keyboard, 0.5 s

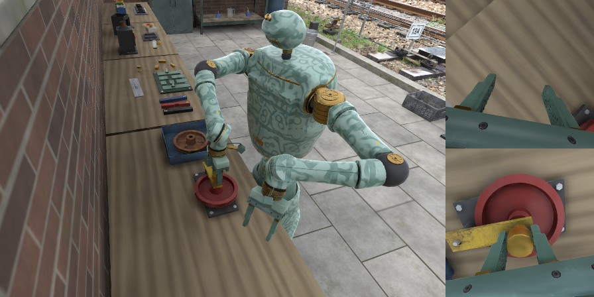R 6 737 741, 1 100 0, 35 0 -94, 35. L 133 709 493, -26 90 -35, -80 0 60, 72. Base. Camera 842, 2 63 78, 100 -4 0

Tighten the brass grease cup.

R> s1 e60 j1 x33
